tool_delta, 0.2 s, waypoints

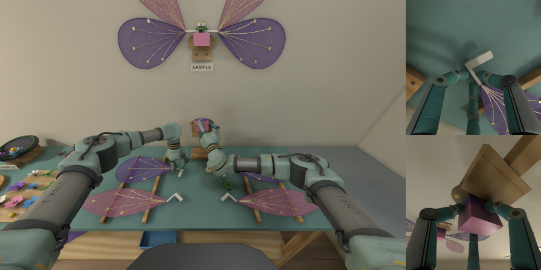R 9 354 598, -23 -18 96, -97 9 -22, 45, tips 0 -28 145, 27 16 146, -28 17 146. L -137 566 505, 0 100 0, -23 0 -97, 20, tips 0 18 147, 16 -9 147, -15 -9 147. Base. Head 0 34. Camera 596, 0 57 82, 100 0 0

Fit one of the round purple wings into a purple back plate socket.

R500500500500500500502t500499500i502502500m498502500 L500503500500500496491t500495500i496502500m505503500 B500500500
